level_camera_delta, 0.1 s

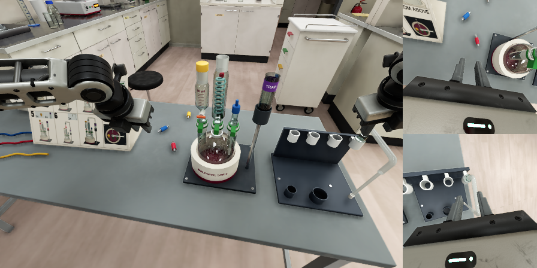R 420 276 326, 42 86 28, 91 -40 -13, 33. L -162 313 374, 8 88 46, 98 0 -17, 24. Base. Head 8 42. Camera 516, 0 67 74, 100 0 0

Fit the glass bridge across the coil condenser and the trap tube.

R520517503500503498500 L500500500 B500500500 E499500
